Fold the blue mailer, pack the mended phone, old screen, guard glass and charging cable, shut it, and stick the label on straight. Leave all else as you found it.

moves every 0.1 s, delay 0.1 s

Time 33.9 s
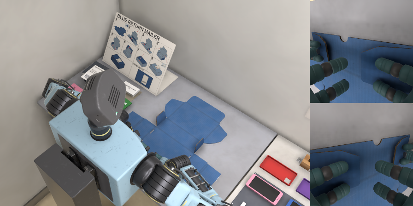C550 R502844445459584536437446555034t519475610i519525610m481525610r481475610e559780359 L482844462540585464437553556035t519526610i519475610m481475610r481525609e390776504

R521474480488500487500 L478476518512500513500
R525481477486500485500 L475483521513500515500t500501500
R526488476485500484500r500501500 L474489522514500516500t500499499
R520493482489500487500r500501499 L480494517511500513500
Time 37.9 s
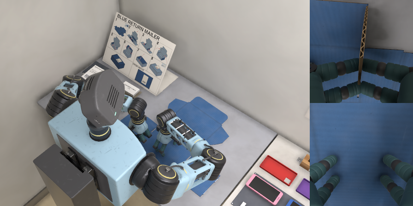C550 R512846476500600500435500424067t519457629i519541629m481539629r481455630e550775412 L481840486500600499424500565000t519505606i519493607m481495606r481504606e409778508

Ri500504500m500506501 L512514514
Ri500505500m500507501 L511517513t500488491
Rt500499500m500508501r500504500 L510519511
Ri500505500r500504500 L508520510
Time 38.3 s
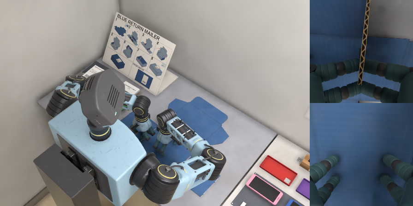C550 R512846476500600500435500424067t519458629i519541629m481540629r481456629e550775412 L485843490499600499424500565000t518505605i519493607m481495606r481504606e412779508

R500503497m500508500r500504500 L506520507502500499500
R500496497m500509500 L504519505e504502499
R500477498t500498500 L502515502
R500456498i500499500m500507500
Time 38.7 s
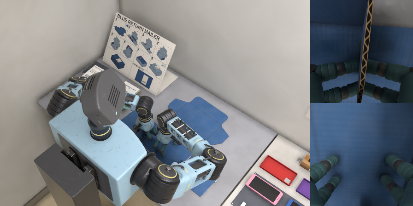C550 R512846476500600500435500424072t519458629i519545629m481545629r481458629e551775411 L488848493499600499425500566000t518505605i519493607m481495606r481504606e414779508

R497440496i500498500m500499500r500499500
R493438491m500496500r500498500e513476502 Lt500488493i500520480
R483449479i500498500m500495500e511482499
R474466469r500498500
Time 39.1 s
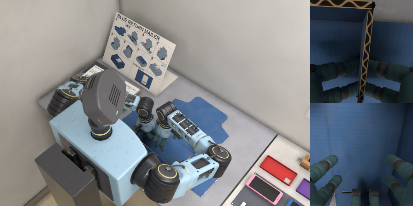C550 R511828474501600501434501424071t519457629i519544629m481546629r481458629e555768411 L488848493500600499424500566000t518505606i519493607m481495606r481504606e414779508

R468492462
R469515463
R478536474497500502500
R490548488495500504500
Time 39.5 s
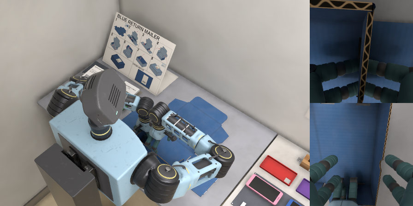C550 R502826464501600501435501424070t519457629i519543629m481544629r481457629e555771409 L488848493500600499424500565000t518505606i519493607m481495606r481504606e414779508

R500551499494500506500
R505548504494500506500
R507538506
R507528506498500503500
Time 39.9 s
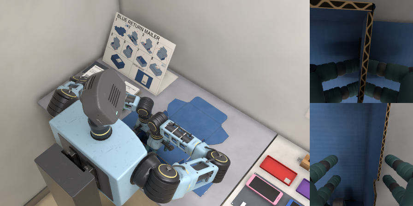C550 R501842463495600494435492425070t519457629i519543629m481544629r481457629e552776408 L488849493500600499424500565000t518505606i519493607m481495606r481504606e414779508

R505516505 L498504499
R503509502
hold
Rr500496501
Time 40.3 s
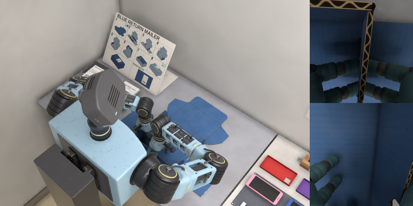C550 R502845464495600494435492425068t519459629i519543629m481544629r481460629e551777408 L488848493500600500424500565000t518505606i519493607m481495606r481504606e414779508

Rt500496501
Rr500494501
Rt500495501r500493501 Lt500494497i500512491m500510492r500490492
Rt500494501i500499500 L499504500t500500499i500500499m500501500r500501500
Rt499493501r500492501 L500503501501501500500t500502500i500498500m500498500r500502500
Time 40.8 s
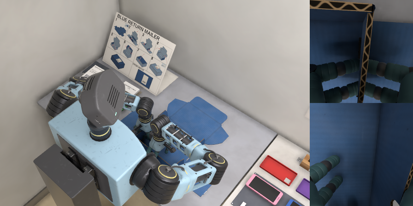C550 R502845464495600495435493425067t519460629i519543629m481544629r481461629e551777408 L488849493500600499424500565000t518505606i519493607m481495607r481505607e415779508

Rr500491501 L501502503501502500500t500504500i500496500m500496499r500504499
Rt499492501r500491501 L503498505501503500500t500511502i500490501m500489500r500510500
Rr500490501 L505494508501503499500t500518503i500481502m500483502r500516502
L509487512i500485501r500515502
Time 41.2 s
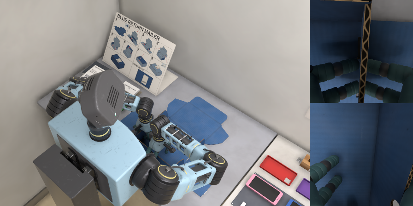C550 R502845464496600495435493425068t519458629i519543629m481544629r481459629e551777408 L488849494500600500426500567011t518513607i519486608m481488607r481512607e415779508

Rt500493501r500491501 L514479516500501500500i500491501r500510502
L519475521t500503501i500498501m500495501
L524476525r500503501
Rt500495500r500492500 L527482529
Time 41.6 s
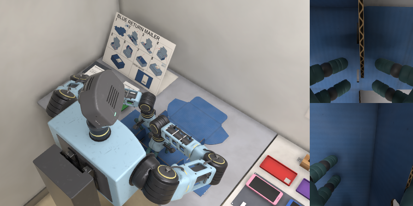C550 R502845464496600495435494425071t518456630i519543629m481544629r481457630e551777408 L492842499500600500427500568034t518525609i519475609m481476609r481524609e419776510

L530487532
Rr500493500 L529492530
Rt500496500 L525494526
Rt500497500 L518497518
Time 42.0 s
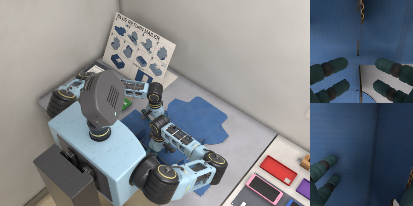C550 R502845464496600495435494425072t519456630i519543629m481544629r481456630e551777408 L501838508500600500427500568034t518525610i519475610m481475610r481525609e427774510

Rm500499500r500494500 L511498511
hold
Rt500497500i500498500
Rr500494500
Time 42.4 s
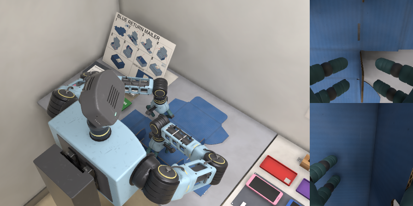C550 R502845464496600495435493425071t519456629i519543629m481543629r481456629e551777408 L505837512500600500427500568034t518525610i519475610m481475610r481525609e429774510

Rt500498500
hold
Ri500499501
Rr500494500 L501501501
R502508500497500502500 L501501502
Rt500498500
hold
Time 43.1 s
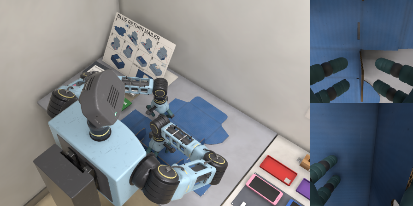C550 R502845464496600495435493425071t519456629i519544630m481543629r481456629e551777408 L505837512500600500427500568034t518525610i519475610m481475610r481525609e429774510

Rt500499501i500498500m500499500
Rr500495501
hold
Rt500499501i500498500 Lm500506504r500494504
hold
Lm500506504r500494504
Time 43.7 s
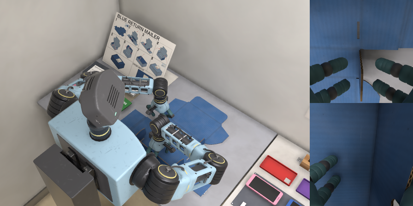C550 R502845464496600495435493425070t519456629i519543629m481543629r481457629e551777408 L505837512500600500427500568034t518525610i519475610m481479612r481522612e429774510

Rt500499500 Lm500506504r500494504
Lm500507504r500493504
Lm500508502r500492502
Lm500510500r500491500
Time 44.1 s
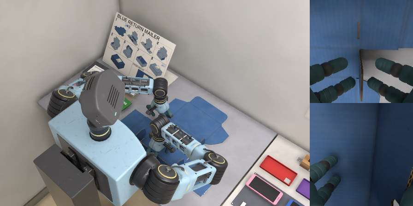C550 R502845464496600495435493425070t519456629i519543629m481543629r481457629e551777408 L505837512500600500427500568034t518525610i519475610m481486617r481515616e429774510

Rt500500501 Lm500511498r500490498
Lm500511497r500489497
Lm500511496r500489497
Ri500499500m500501500 Lm500512493r500489495
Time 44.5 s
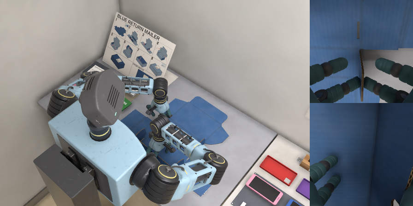C550 R502845464496600495435493425070t519457629i519543629m481543629r481457629e551777408 L505837512500600500427500568034t518525610i519475610m481494617r481507617e429774510

hold
Lr500489494
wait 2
L497500496
L493498491499501500500
Rm500499500 L489497487
Rr500494500 L486497485
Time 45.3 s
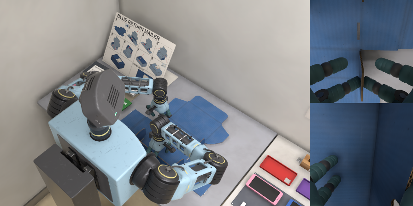C550 R502845464496600495435493425070t519457630i519543629m481543629r481457629e551777408 L504836511501600500427500568034t518525610i519475610m481494617r481507617e427774510

Ri500499501 L485498484
L484499483
L484501483
Ri500499500r500493500 L484503483
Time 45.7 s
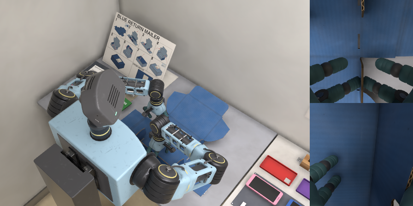C550 R502845464496600495435493425070t519457630i519543630m481543629r481458629e551777408 L500835507501600500427501569034t518525610i519475610m481494616r481507617e423774511

Rt500499500 L485504483
L485506483
L486508483
L486510485
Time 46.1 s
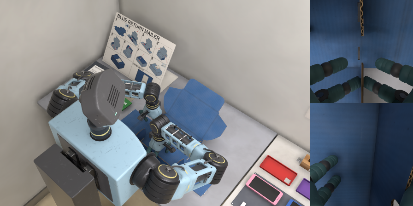C550 R502845464496600495435493425070t519457629i519543629m481543629r481457629e551777408 L495836502501600500427500569034t518525610i519475610m481494616r481508617e419775510

L486511485
L487513486
Ri500498500 L488514487
Rt500500501 L489516488
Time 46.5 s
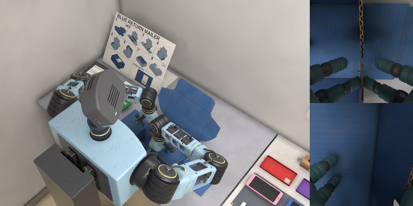C550 R502845464496600495435493425070t519457629i519543629m481543629r481457629e551777408 L491839498501600500427500569034t518525610i519475610m481494616r481508618e416776510

L491517490497500503500
L494518493495500505500
L497519496493500507500
Rr500493500 L498519498492500507500
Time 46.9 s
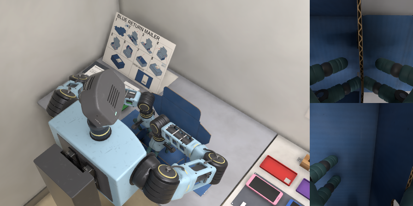C550 R502845464496600495435493425070t519457629i519543629m481543629r481457629e551777409 L489844495498600497427500569034t518525610i519475610m481494616r481508618e416778508

L499515499494500506500
Rt500501500 L499514500
Rr500494500 L499512500
Rm500500501r500494501
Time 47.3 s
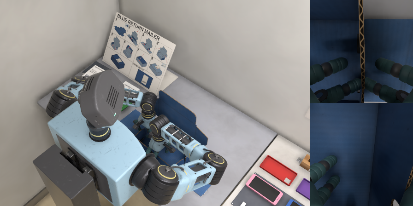C550 R502845464496600495435493424071t518456629i519543629m481543629r481456629e551777409 L489846494493599493427500569034t518525610i519475610m481495613r481508615e418779508

Rr500495501
Rt500503500 L499511500
R502507501495500504500t500503501 Lt500495499i500504499m500504496r500494494
R503505502492500506500r500496501 L499511500
R503505502490500508500t500503501m500500499 L499511500i500504499m500504497
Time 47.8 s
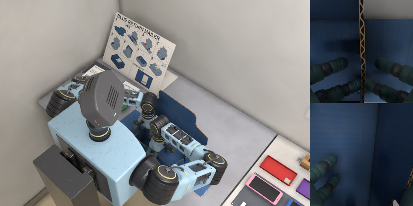C550 R502845464495600494435492424071t519456629i519543629m481543630r481456629e551777409 L489846494493599493427500569031t518523609i519476610m481495611r481508613e418779508

R503505502490501508500t500503501i500499501 Lt500495500i500505500m500502499r500497497
R502506501492500507500 L500508500t500495500i500505500m500501499r500498498
Rr500495501 L500508500t500495500i500505500
Ri500499500 Lt500495500i500505500m500501499r500499499
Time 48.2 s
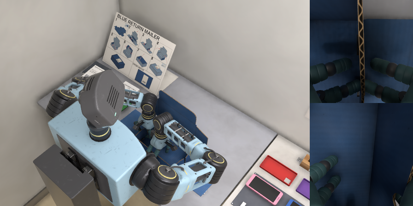C550 R503844465489599488435484425070t519457629i519543630m481543629r481457629e551776410 L488848494492599492427500569019t518517609i519482609m481493610r481508610e418779508

L500505500t500495501i500505500
Lt500495500i500505500m500501500r500499500
Lt500495500i500505500m500501500r500499500
Lt500495500i500505500r500499500
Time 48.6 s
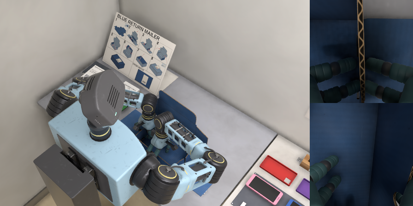C550 R503844465489599487435483425069t519458629i519543629m481543629r481458630e551776410 L488849494492599492427500569008t518511609i519487609m481493609r481508609e418780507

Lt500495500i500505500m500501500r500499500
Rr500493500 Lt500495500i500505500
Rt501500500 Lt500500499i500501499
R500507498t500502495m500495493r500500493 Lt500496496i500507494m500508494r500492494
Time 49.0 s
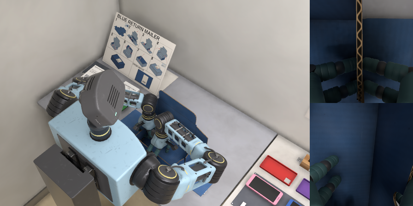C550 R503844465489599487436483425069t519458629i519543629m481543629r481458629e551776410 L488849494492599491427500569000t518507610i519491610m481493609r481509609e418780507

R498503497500501500500t500513484m500485483r500513483 L500503500500500500500t500492492i500514487m500514488r500486488
R495496496504502496500t500514484i500499500r500514484 L500504500501500499500t500489490i500517484m500517484r500483485
R492481494509503492500t500512487i500499500m500489487r500513487 L500505499503500497500i500516486
R490466491511504490500t500503495i500498499m500502500r500504496 L499507498504500496500t500491492i500515487m500516486
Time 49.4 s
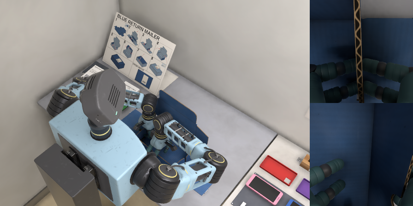C550 R502843464492599491434488426055t519472613i519543629m481530614r481471614e551776409 L489849495493599492427500569000t518506607i519493607m481495607r481507607e418780507

R492455489509505492500t500501502i500483497m500494500r500505501 L499509498505500496500t500491493
R498454487506508495500t500511495i500467483m500480490r500518491 L499511499504500496500
R511462485503516499500t500516491i500462477m500472482r500524485 L499512499504500496500i500514489r500484487
R523474482501525502500t500499498i500499487m500502497r500498498 L498513499504500497500i500515488
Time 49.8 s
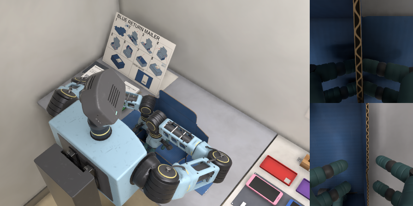C550 R501829461499600500427500432017t519482609i519516618m481514607r481486607e555772407 L489850495498600497427501568000t518505606i519493607m481495607r481507607e416780507

R532484480500532504500t500493501i500510491m500511502r500489502 L498513499503500498500
R537489479499535505500i500514497
R540492478499537506500
R541494478499537506500
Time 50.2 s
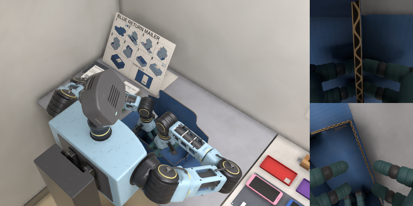C550 R512825454494600502407495462033t519475610i519524610m481524609r481476609e562771394 L489851495500600500427500568000t518506606i519493606m481495606r481507606e415780507

R544498478499537506500
R547502478500537506500
R550505477500537505500
R552507477500537505500
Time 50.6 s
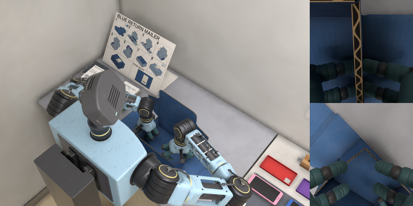C550 R526825447489599506401488503034t519475610i519525609m481525609r481475609e567769376 L489851495500600500427500568000t518506606i519493606m481495606r481507606e415780507

R552508477499537505500e505482450
R553510477499537506500 Le502501500
R552514479500536505500
R552519480500535505500
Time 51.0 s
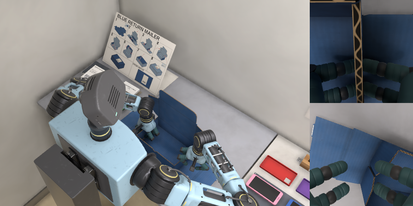C550 R543828440485598511411482543034t519475610i519525609m481525609r481475609e568763361 L489851495500600500427500568000t518506606i519493606m481495606r481507605e415780508

R550529483500532504500
R547537486500528504500
R537542490500521502500
R526542493500515501500
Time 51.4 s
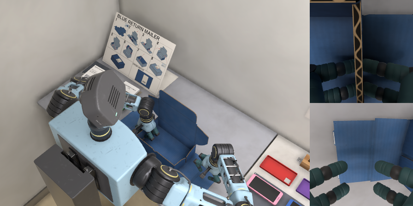C550 R558838435485598515431478569034t519475610i519525609m481525609r481475609e566762354 L489851495500600500427500568000t518506606i519493606m481495606r481507605e415779508

R514536496
R506529499500504500500
R501520500
R499513501
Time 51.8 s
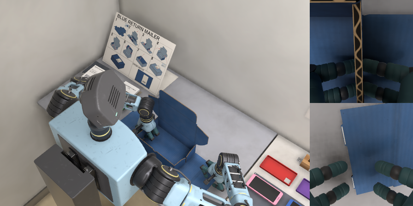C550 R562849434485597516436478574034t519475610i519525609m481525609r481475609e565766355 L489851495500600500427500568000t518506606i519493606m481495606r481507605e415779508

hold
hold
hold
R496501505
R493501509
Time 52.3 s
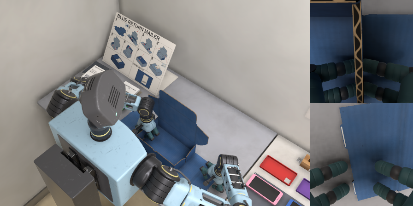C550 R562850434485598516436478574033t519475609i519525609m481525609r481475609e565766355 L489851495500600500427500568000t518506606i519493606m481495606r481507605e416779508

R493502510501499500500
R494500508
R495494505
R495486506r500500501
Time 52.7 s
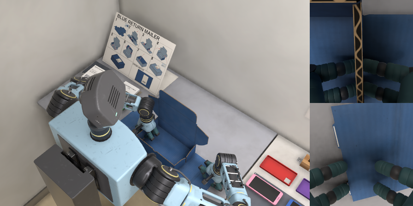C550 R561850436485598517436478573034t519475610i519525609m481525609r481475609e565767357 L489851495500600500427500568000t518506606i519493606m481495606r481507606e416779508

R494480507501500501500
R492475508
R490475510
R488476512501500501500
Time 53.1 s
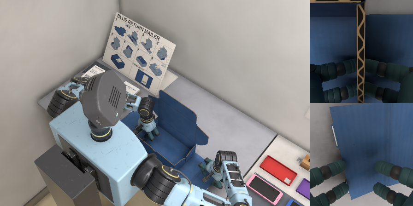C550 R560844437485597517436477573036t519473611i519525609m481525609r481474610e566765356 L489851495500600500427500568000t518506606i519493606m481495605r481507605e415779508

R486478514502500501500t500503497r500501499
R484480515t500504497
R482483517502500502500r500501499
R483487516t500503497
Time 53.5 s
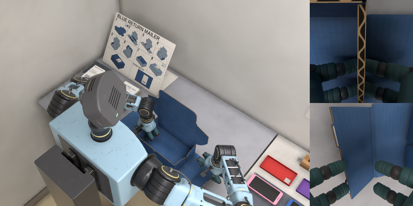C550 R557836440485597518436476573034t519474610i519525609m481525609r481475609e567764357 L489851495500600500427500568000t518506606i519493606m481495606r481507605e415779508

R493496506r500500501
R506507494r500499502
R515517485t500499501
R518524482r500499502
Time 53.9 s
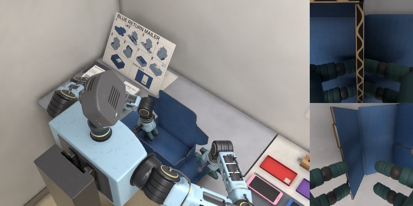C550 R556835441484597519436475573032t519477608i519525609m481525609r481476609e566764356 L489851495500600500427500568000t518506606i519493606m481495606r481507605e416780508

R515528481500498500500t500499502
R510530480500496500500t500499501
R501529481500493500500e498500494
R493526484500491500500
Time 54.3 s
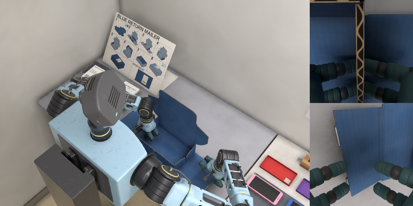C550 R561844434482597519434474571033t519475609i519525609m481525609r481475610e565764353 L489851495500600500427500568000t518506606i519493606m481495606r481507605e416780508

R492518489
hold
hold
R498501500
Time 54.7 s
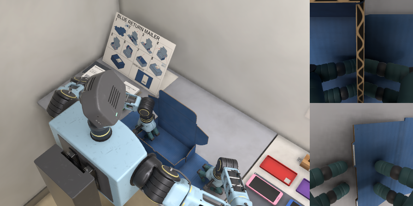C550 R559850431481597518430474566034t519475609i519525609m481525609r481475610e565764352 L489851495500600500427500568000t518506606i519493606m481495606r481507605e416780508

hold
Rr500500499
hold
hold
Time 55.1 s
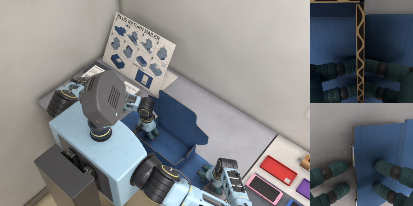C550 R559850431481597518430474566034t519475609i519525609m481525609r481475609e565764352 L489851495500600500427500568000t518506606i519493606m481495606r481507605e416780508

R499501502
hold
hold
R499501502
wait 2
Rt500499501r500500501
R495500504
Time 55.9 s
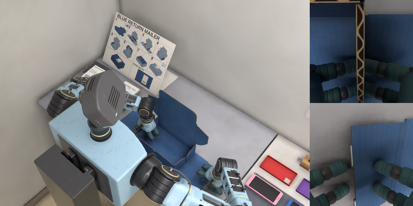C550 R559850431481597518430474566033t519475609i519525609m481525609r481475609e565765352 L489851495500600500427500568000t518506606i519493606m481495606r481507605e416780508

R489499511502499502500r500499501
R483495516504499504500
R480488520507500507500
R480479519508500508500 L497509499
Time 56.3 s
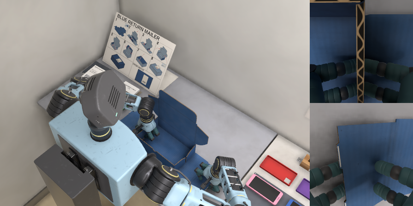C550 R554849435478595521430470565034t519475610i519525609m481525609r481475610e565766354 L489851495500600500427500568000t518506606i519493606m481495606r481507605e416780508

R482471517507500508500 L497507499
R484466515506500506500 L497504499
R484463514505500505500 L497502499
R483463515505500505500t500501499r500501499 L497501499
